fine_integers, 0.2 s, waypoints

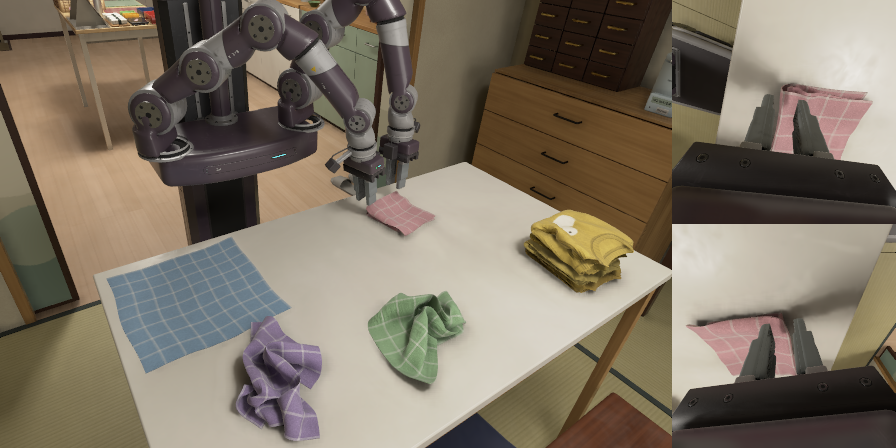R 345 218 835, 0 17 -99, -98 -20 -4, 24. L 319 337 835, 6 -2 -100, 98 21 6, 25. Base. Camera 1132 -415 1420, -68 47 -56, 55 84 4
34513,21786,83518,-23306,18929,1558,2440,31909,33678,83528,19419,23905,369,2519,0,0,0

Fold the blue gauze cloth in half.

34805,21605,85516,-23335,18967,1688,2440,32052,34000,85525,19482,23979,240,2519,0,-3,-1
